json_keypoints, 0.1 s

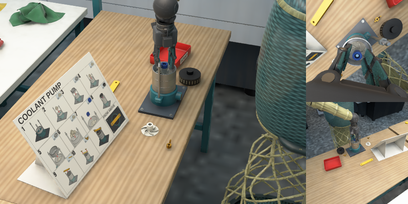R 544 -63 179, 0 -1 -100, -86 -50 0, 39. Camera 122 1357 1131, 25 -75 -61, -95 -31 0
{"arm": {"points": [543.5, -62.2, 298.9, 569.3, -48.0, 178.9, 518.3, -77.8, 178.9]}}

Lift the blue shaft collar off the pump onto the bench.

{"arm": {"points": [543.7, -62.6, 298.6, 552.6, -58.1, 178.6, 535.3, -68.2, 178.6]}}
